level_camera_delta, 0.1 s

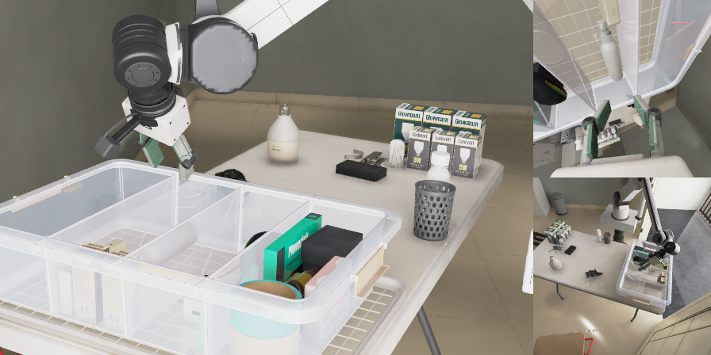R -137 359 1130, 8 79 60, -87 -24 43, 44. Base. Camera 538, 1 31 95, 100 -3 0

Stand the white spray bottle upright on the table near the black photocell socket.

R500506500499500501516 B500500500
